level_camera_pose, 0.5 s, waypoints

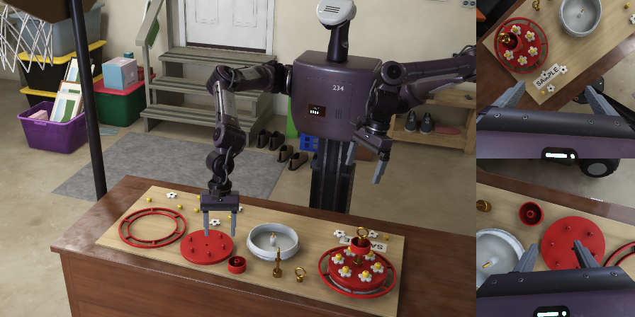R -45 867 1197, 0 98 -22, -100 0 0, 66. L 369 696 1269, -19 98 -9, -45 0 89, 110. Base. Camera 954, 0 46 89, 100 -1 0
R489717549500598478400500500066 L592674567481598491455500589110 B500500500

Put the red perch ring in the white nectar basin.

R469717574500600493401500489066 L600684568475597493472500596110
